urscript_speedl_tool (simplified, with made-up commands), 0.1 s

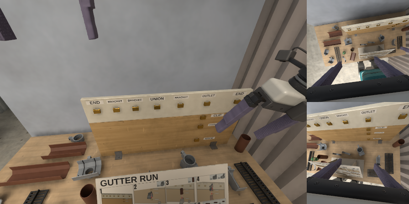R 257 269 260, -26 93 25, 97 25 4, 128. L -176 14 241, 0 100 0, 99 0 11, 128. Base. Camera 659, 0 54 84, 100 0 0

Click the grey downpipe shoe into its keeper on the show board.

right: speedl(in_tool([-0.003, -0.039, 0.007, -0.26, 0.07, -0.21]), a=5)
right: rq_move(0)
left: speedl(in_tool([0.000, 0.000, 0.000, 0.00, 0.00, 0.00]), a=5)
left: rq_move(0)
set_base([0.000, 0.000, 0.00])
